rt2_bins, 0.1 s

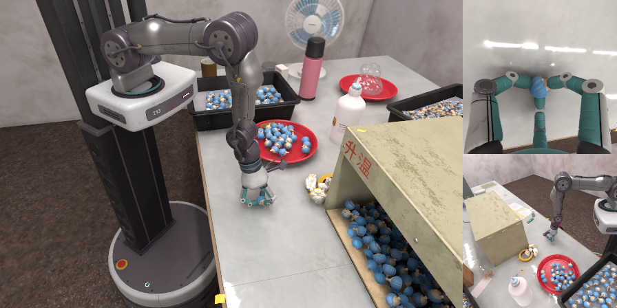R 443 45 12, 29 3 -96, 34 -94 7, 23, tips 0 -20 111, 15 9 111, -15 9 111. Camera 685 -454 646, -44 63 -64, 83 56 -1

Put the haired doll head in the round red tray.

0 127 129 140 130 121 128 213 128 128 128 128 128 128 128 128 128
